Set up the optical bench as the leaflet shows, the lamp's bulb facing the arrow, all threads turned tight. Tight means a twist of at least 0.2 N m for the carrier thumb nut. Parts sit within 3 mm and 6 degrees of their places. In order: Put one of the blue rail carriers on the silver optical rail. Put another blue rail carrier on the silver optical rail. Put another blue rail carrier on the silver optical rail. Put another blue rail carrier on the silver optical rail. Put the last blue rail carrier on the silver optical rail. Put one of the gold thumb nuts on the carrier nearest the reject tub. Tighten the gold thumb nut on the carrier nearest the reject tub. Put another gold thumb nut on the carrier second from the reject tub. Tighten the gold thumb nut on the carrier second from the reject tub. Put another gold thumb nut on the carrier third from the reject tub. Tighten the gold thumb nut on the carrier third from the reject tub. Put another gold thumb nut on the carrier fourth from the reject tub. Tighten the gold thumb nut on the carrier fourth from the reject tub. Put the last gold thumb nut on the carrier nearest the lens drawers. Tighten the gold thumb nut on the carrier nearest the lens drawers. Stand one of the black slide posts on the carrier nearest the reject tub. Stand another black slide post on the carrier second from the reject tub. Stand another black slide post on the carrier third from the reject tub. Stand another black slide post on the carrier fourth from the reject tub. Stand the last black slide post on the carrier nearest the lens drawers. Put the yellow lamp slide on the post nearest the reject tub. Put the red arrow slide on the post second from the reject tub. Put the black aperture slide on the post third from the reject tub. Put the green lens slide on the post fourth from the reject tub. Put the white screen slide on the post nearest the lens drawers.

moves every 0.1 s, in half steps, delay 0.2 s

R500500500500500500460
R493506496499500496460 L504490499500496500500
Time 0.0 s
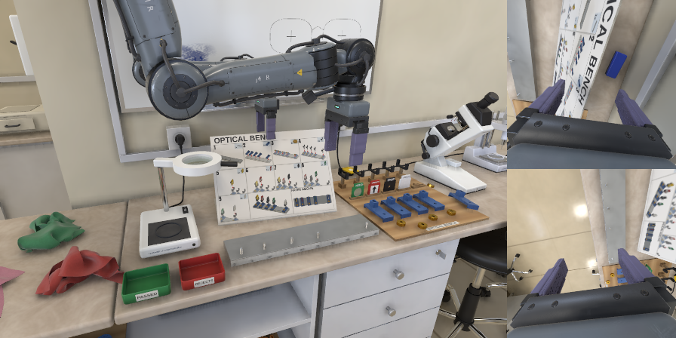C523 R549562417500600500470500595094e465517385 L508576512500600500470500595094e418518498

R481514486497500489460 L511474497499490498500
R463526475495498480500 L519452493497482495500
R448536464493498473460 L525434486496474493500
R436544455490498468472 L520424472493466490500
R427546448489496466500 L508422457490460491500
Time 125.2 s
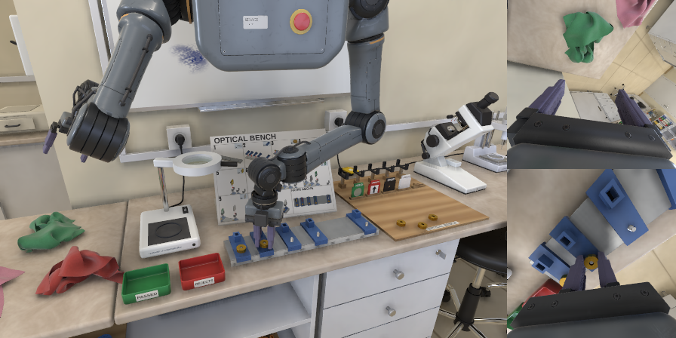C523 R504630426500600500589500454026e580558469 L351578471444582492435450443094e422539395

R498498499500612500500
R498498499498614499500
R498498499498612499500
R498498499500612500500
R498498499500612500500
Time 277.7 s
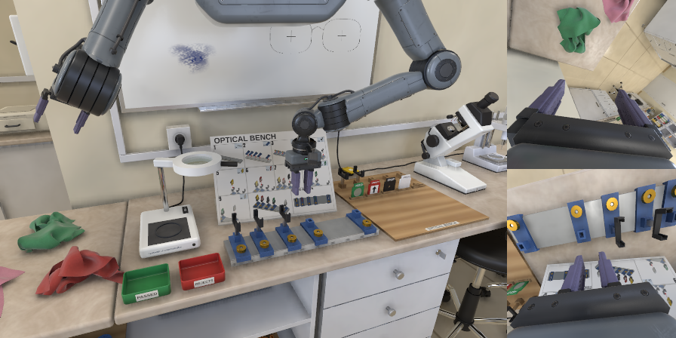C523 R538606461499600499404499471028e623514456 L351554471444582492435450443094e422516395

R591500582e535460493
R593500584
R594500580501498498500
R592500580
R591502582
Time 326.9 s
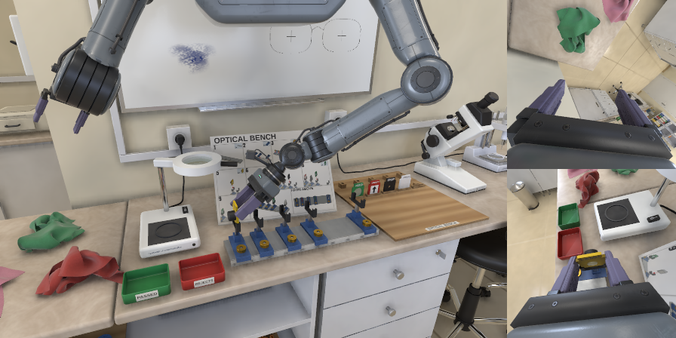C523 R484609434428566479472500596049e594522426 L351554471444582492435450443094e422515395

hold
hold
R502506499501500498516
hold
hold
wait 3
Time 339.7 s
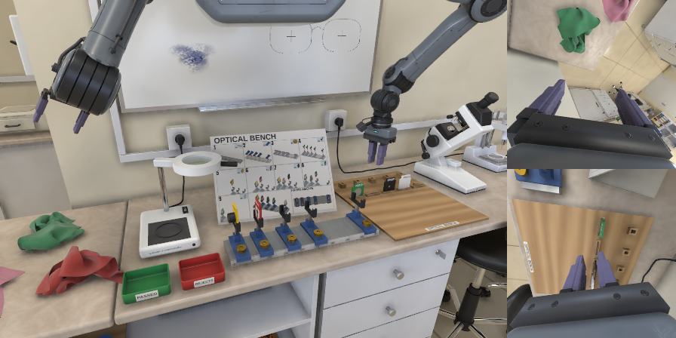C523 R611603506500600500449500586024e646478470 L351554471444582492435450443094e422515395

R560548538501524498500
R537530525500516500500
R518514511
hold
hold
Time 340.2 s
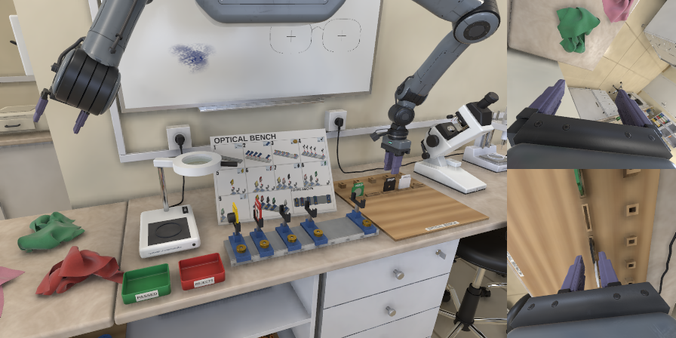C523 R628616516499600500471500596028e641489470 L351554471444582492435450443094e422515395

hold
R502522501
R502544501
R496546499
R498536499
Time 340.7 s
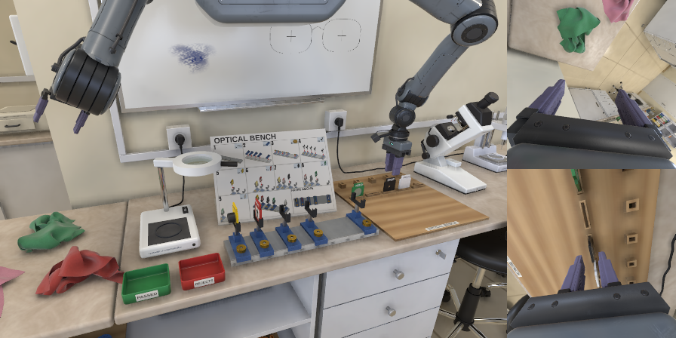C523 R629619516500600500471500596028e639493469 L351554471444582492435450443094e422515395

R502520501501498498500
hold
hold
R500500500500500500472
hold
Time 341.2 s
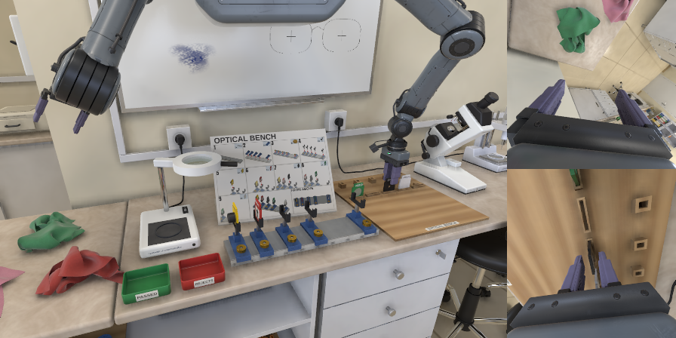C523 R628626516500600500470500595028e636497470 L351554471444582492435450443094e422515395

R500500500
hold
hold
hold
hold
hold
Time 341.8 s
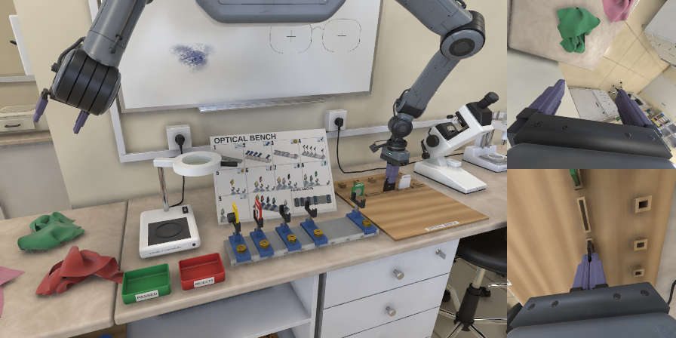C523 R628626516500600500470500595004e636497470 L351554471444582492435450443094e422515395

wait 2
R496478499
R490458493500496500500
R462454473499482502500
R430458453500470500500
R409460439500462500500
R403458433500456500500e516464500
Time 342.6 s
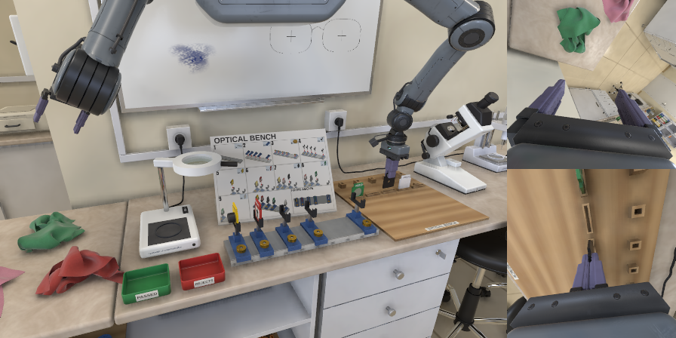C523 R623617512500600500461500592004e642488468 L351554471444582492435450443094e422515395

R401454433500456500500
R399454432499456502500
R399458432498456501500
R399460432498456499500
R397468431500456500500
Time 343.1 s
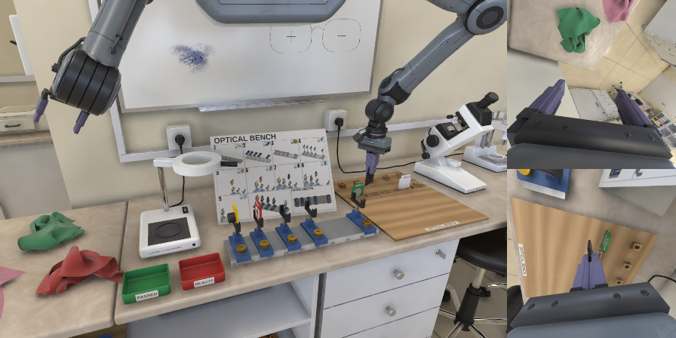C523 R595605494500600500427500569004e644483466 L351554471444582492435450443094e422515395

R395478429500456500500
R393488428500456500500
R393494430500458500500
R395498431499460502500
R398500434499460502500
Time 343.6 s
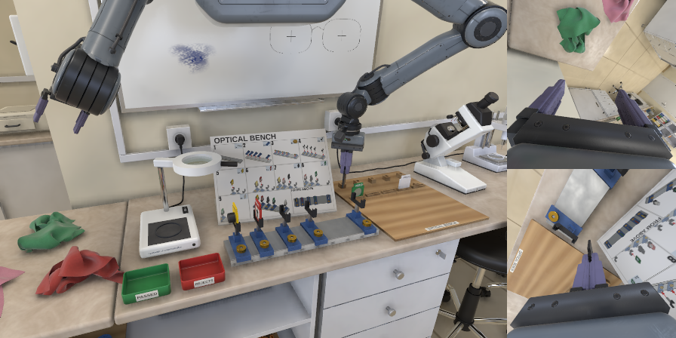C523 R566599475500600500405500533004e637497458 L351554471444582492435450443094e422515395

R409500439502464501500
R420500446502468501500
R424500445500468500500
R414500436498464499500
R407500432498462499500
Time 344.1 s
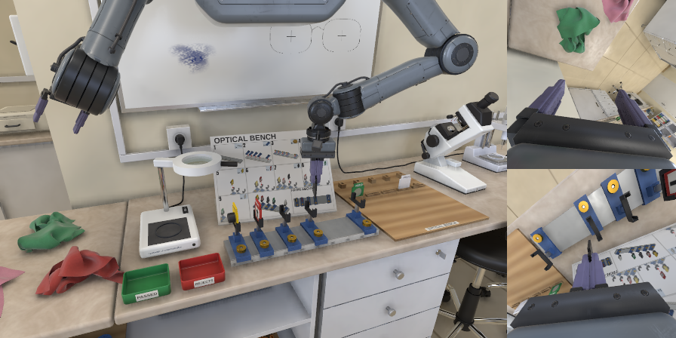C523 R540598459500600501400500499004e622514470 L351554471444582492435450443094e422515395

R420498444500468500500
R447498460500478500500
R477498479498490499500
R494500492
R501500498
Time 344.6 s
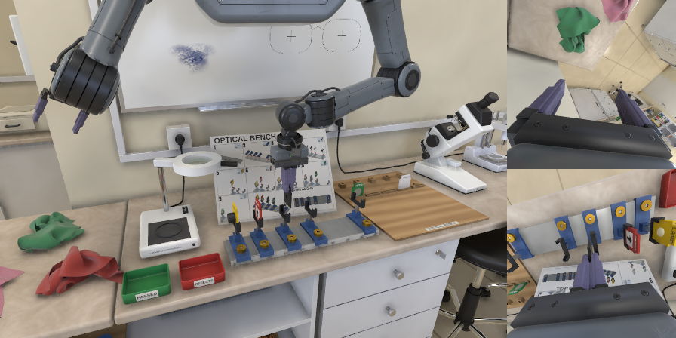C523 R520598446500600501404500471004e601527478 L351554471444582492435450443094e422515395

hold
R500502500
R500510500
R500516500
R500518500
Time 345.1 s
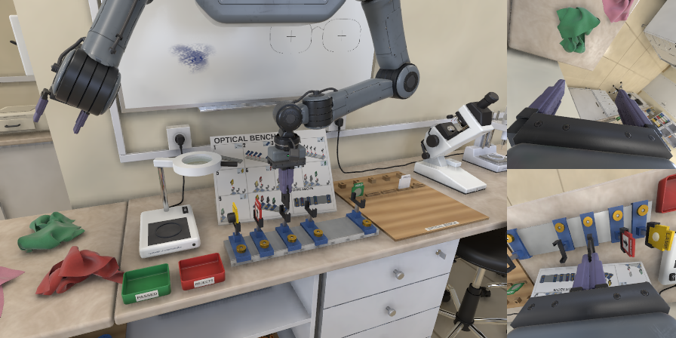C523 R520599445500600500404500471004e602527477 L351554471444582492435450443094e422515395

R499516502
R500516500
R500520500
R500524500
R500522500
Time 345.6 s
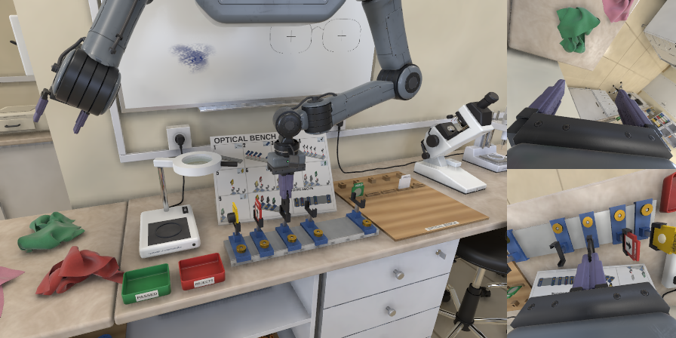C523 R520604445500600500404500471004e602527474 L351554471444582492435450443094e422515395

R500512500
hold
hold
R500504500500500500520
hold
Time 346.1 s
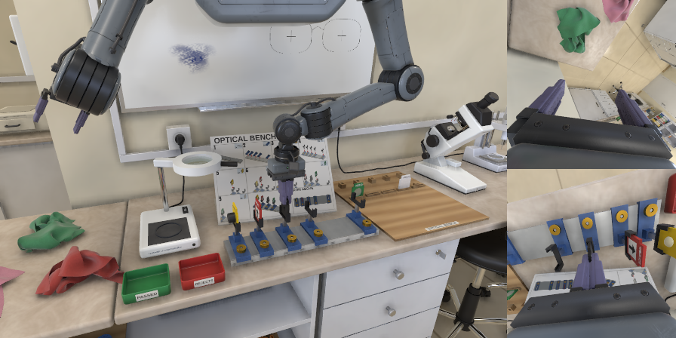C523 R520607445500600500404500471004e602527472 L351554471444582492435450443094e422515395

hold
hold
hold
hold
R500498500
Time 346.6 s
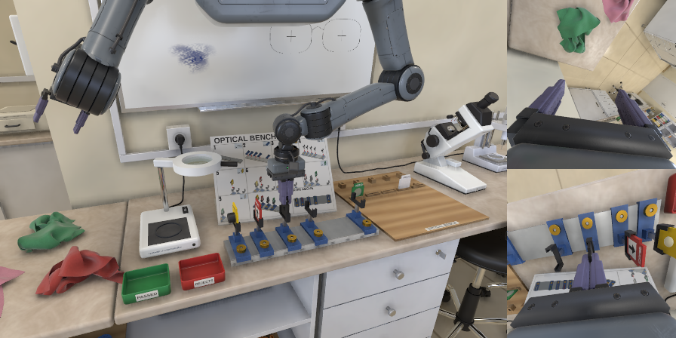C523 R520608445500600500404500471019e602527472 L351554471444582492435450443094e422515395

hold
R500488500
R500466500
R510454509500506500500
R528454525500520500500
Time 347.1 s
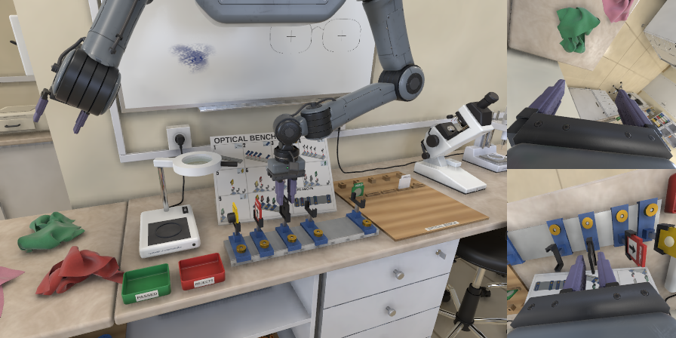C523 R520605445500600500404500471024e602527474 L351554471444582492435450443094e422515395

R555468547502534501500
R582486569504548501500
R594498578506554502500e603430458
R593502576507552504500e597424444
R588502579507552504500e583422442
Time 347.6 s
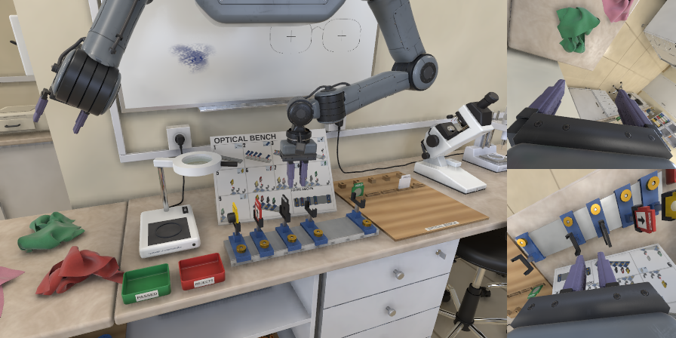C523 R534597457499600501400499501024e621515471 L351554471444582492435450443094e422515395

R590500579507550504500
R590500577507550506500
R594506580507554506500
R598514586504556507504e537436523
R597530583500558506500e523454529
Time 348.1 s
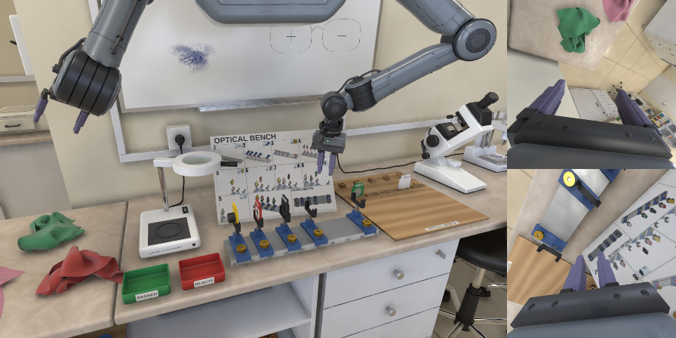C523 R559597478497600508413494548024e639494462 L351554471444582492435450443094e422516395

R594544578495560505500
R588558571491560502500
R583566567488556499500
R564556551488544499500
R544538535490530497500
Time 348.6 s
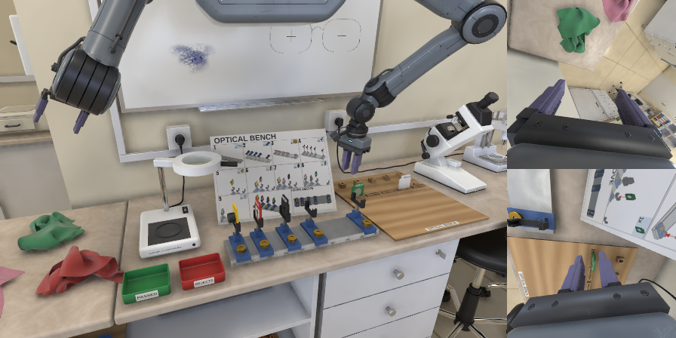C523 R586609499498600506452494587028e640491467 L351554471444582492435450443094e422515395

R522518517494516498500
R507506504
hold
hold
R498522499e486526484
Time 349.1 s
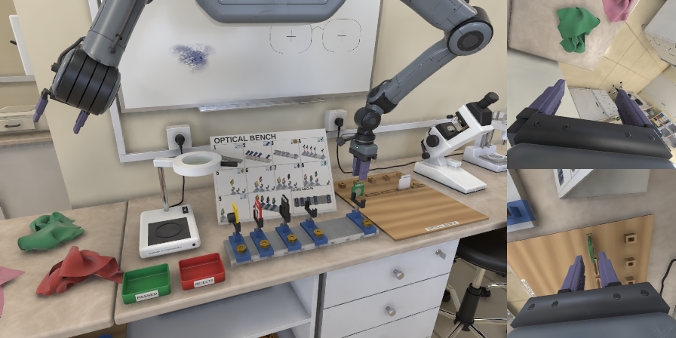C523 R594616505500600500470500595028e638495468 L351554471444582492435450443094e422515395

R498544499e472544473
R497548495e474540482
R500536500
R501520502
hold
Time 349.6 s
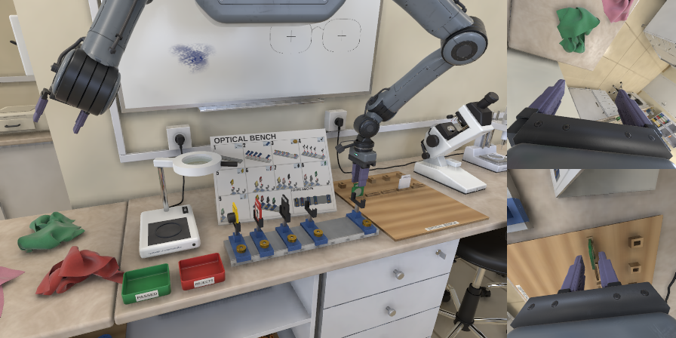C523 R594624505500600500470500595028e633503464 L351554471444582492435450443094e422516395

hold
R502498501500500500472
hold
R500500500
hold
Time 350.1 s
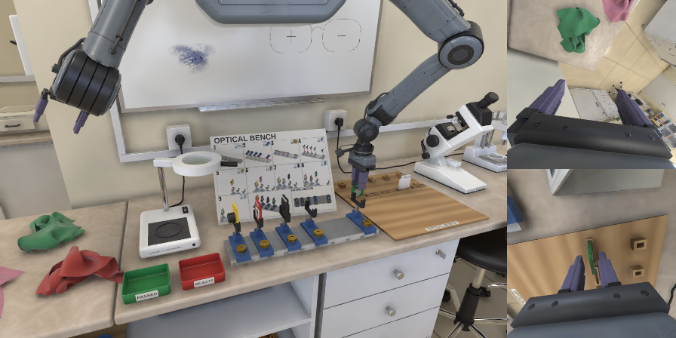C523 R594626505500600500470500595028e633503464 L351554471444582492435450443094e422516395

hold
hold
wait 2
R499480498e505494491
R495460495501494496500e512484480
R481452480511476484500
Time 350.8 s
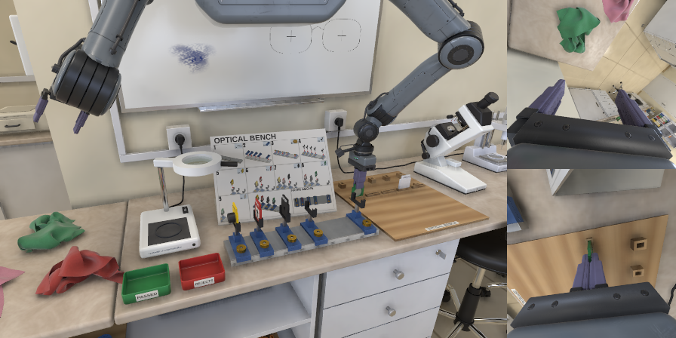C523 R594625505500600500470500595004e633503463 L351554471444582492435450443094e422516395

R461448462520458472500
R444440441514446473500
R435436430503440480500
R429438428496436486500
R424444423490434491500
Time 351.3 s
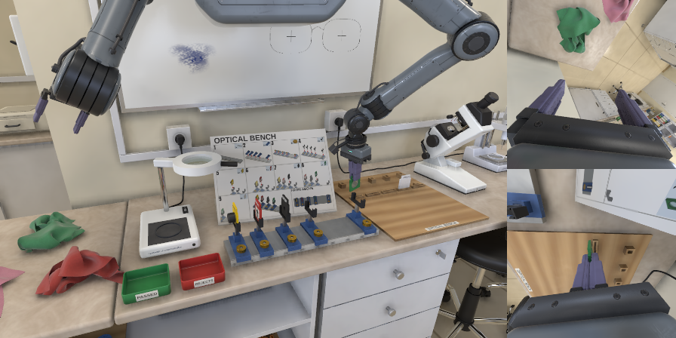C523 R584610495515598512439499579004e637496460 L351554471444582492435450443094e422515395

R419458417487434496500
R418472415483434501500
R414486414482434503500
R413496411484434506500
R415500412483436508500
